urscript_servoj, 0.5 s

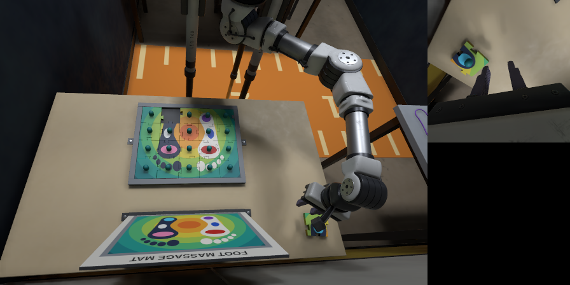R joints -54 97 91 71 81 91 17, 830 195 76, -1 -2 -100, -55 -83 2, 36. Torso joints 560. Base. Camera 919 -172 711, -43 13 -89, 4 99 12
servoj([-0.9461, 1.7013, 1.5938, 1.2376, 1.4171, 1.5966, 0.2934])
rq_move(172)
set_torso([0.560])
set_base([0.000, 0.000, 0.0000])

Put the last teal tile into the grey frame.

servoj([-0.7963, 1.6645, 1.6233, 0.8365, 1.4574, 1.5947, 0.6764])
